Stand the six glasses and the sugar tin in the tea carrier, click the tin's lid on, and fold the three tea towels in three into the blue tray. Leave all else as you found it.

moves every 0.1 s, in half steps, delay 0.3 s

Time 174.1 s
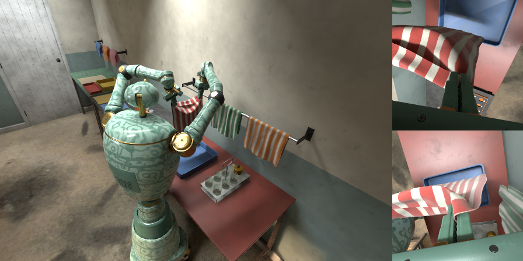C533 R506641576480598507577511563002e528611503 L468641546514593533422531446002e393592556

hold
hold
hold
hold
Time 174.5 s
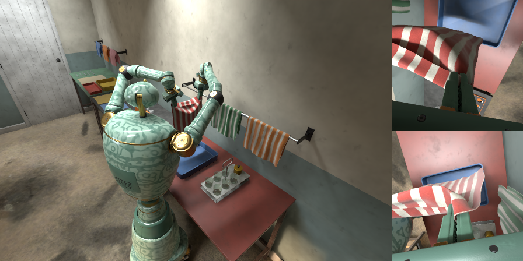C533 R506642576481598506576511564002e528611504 L468642545514594533422531445002e394592556

hold
hold
hold
hold
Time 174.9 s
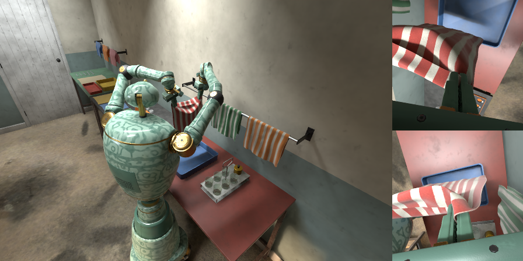C533 R506642576481598506576511564002e528611504 L468642545514594533422531445002e394592556

hold
hold
hold
hold
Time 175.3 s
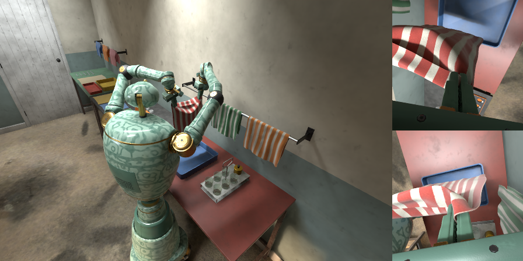C533 R506642576481598506576511564002e528611504 L468642545514594533422531445002e394592556

hold
hold
hold
hold
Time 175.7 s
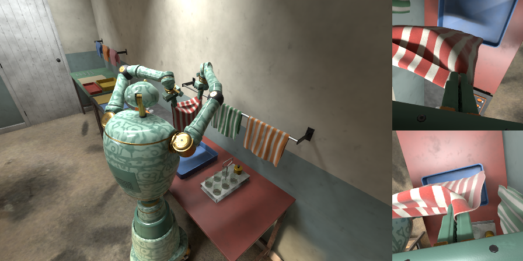C533 R506642576481598506576511564002e528611504 L468642545514594533422531445002e394592556

hold
hold
hold
R500504500 L499504498498500499500
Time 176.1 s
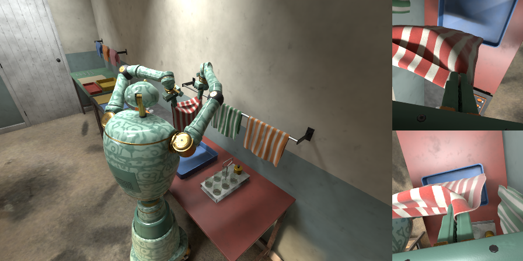C533 R506642576481598506576511564002e528611504 L468642545514594533422531445002e394592556

R500512500499500498500 L499510498497500497500
R500524500497500497500 L499518498496500493500
R498534499494500495500 L499526498493498490500
R498544499494500493500 L499534498490498486500
R498552499491500492500 L499540498489500483500
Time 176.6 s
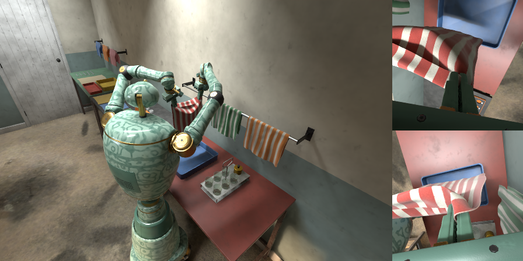C533 R507643576481598506576511564002e528611504 L468643545515594531423531445002e393593557

R500554500491500492500 L499542498489500483500
R500554500491498492500 L499542498489500483500
R499556498491498492500 L501540498489500483500
R498554499492500494500 L501538498491500482500
